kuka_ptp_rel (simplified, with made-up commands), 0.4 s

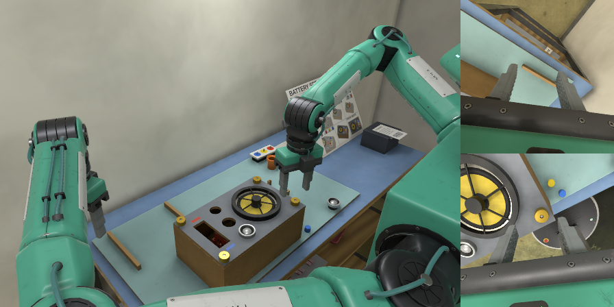R joints 118 19 -103 118 -68 75 114, 414 2 184, 0 1 -100, -35 -94 -1, 58. L joints 110 63 -100 88 99 -99 -42, 602 464 222, 0 -1 -100, 92 40 0, 56. Torso joints 546. Base. Camera 15 618 716, 62 -59 -51, -69 -72 0

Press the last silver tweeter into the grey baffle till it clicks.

R: PTP_REL {A1 -0.01, A2 14.64, A3 -3.50, A4 9.60, A5 -3.92, A6 0.83, A7 -4.69}
L: PTP_REL {A1 -0.05, A2 0.06, A3 -0.01, A4 -0.05, A5 -0.01, A6 0.06, A7 -0.10}
